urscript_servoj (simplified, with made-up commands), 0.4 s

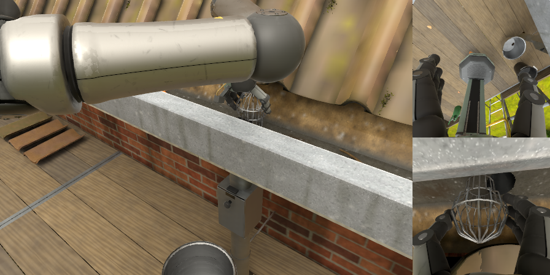R joints 58 83 -59 94 -74 -27 53, 504 -638 905, 28 -35 -89, 74 67 -3, 86, tips 0 -55 145, 23 43 147, 0 49 147, -23 48 147. L joints 130 -3 -122 77 -66 46 -102, 559 -27 1086, 0 0 -100, 0 -100 0, 126, tips 0 76 145, 23 -74 147, 0 -74 147, -23 -74 147. Torso joints 707. Camera -295 -461 1352, 82 -4 -57, -9 -99 -6
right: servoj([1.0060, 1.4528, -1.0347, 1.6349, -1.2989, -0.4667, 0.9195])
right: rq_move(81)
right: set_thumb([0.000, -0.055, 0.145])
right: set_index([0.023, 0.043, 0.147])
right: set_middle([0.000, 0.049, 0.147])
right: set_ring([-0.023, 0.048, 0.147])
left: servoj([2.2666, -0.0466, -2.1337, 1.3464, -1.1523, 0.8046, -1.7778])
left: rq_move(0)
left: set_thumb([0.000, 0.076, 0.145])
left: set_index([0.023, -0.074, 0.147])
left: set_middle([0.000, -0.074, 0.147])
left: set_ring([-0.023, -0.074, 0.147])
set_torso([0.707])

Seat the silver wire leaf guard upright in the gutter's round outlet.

right: servoj([1.0755, 1.3438, -1.0714, 1.5689, -1.3447, -0.5172, 0.9455])
right: rq_move(111)
right: set_thumb([0.000, -0.042, 0.145])
right: set_index([0.023, 0.037, 0.147])
right: set_middle([0.000, 0.040, 0.147])
right: set_ring([-0.023, 0.039, 0.147])
left: servoj([2.2656, -0.0450, -2.1317, 1.3504, -1.1516, 0.8010, -1.7747])
set_torso([0.708])
